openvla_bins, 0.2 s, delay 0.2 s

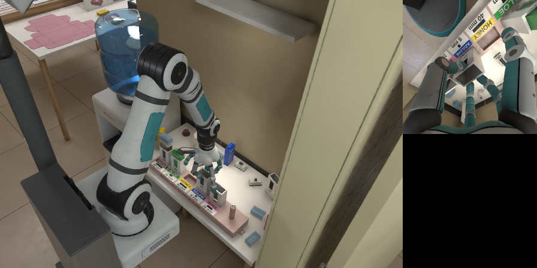R 15 155 1371, -3 75 67, 79 -40 48, 33, tips 0 -26 146, 89 -29 145, 13 17 146, -15 21 145, -89 -29 145. Base. Camera 1185, 3 -74 -68

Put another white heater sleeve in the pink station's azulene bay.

128 133 133 128 128 128 30 128 129 127 128 128 128 128 128 128 128 128 128 128 128 128 128 128 128
